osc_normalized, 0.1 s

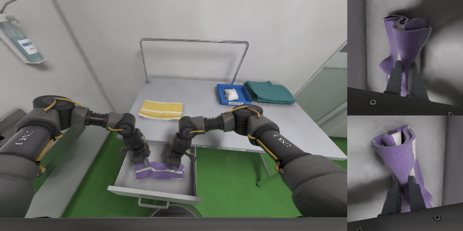R 364 12 731, -21 25 -94, -97 9 24, 13. L 377 153 731, -26 -20 -95, 97 -9 -24, 12. Base. Head 0 47. Camera 130 0 1402, 68 0 -73, 0 -100 0

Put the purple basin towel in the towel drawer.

[0.012, -0.005, -0.008, -0.014, -0.043, 0.000, 0.32, 0.011, 0.000, -0.008, -0.015, -0.042, 0.000, 0.32, 0.000, 0.000, 0.000, 0.000, 0.000]
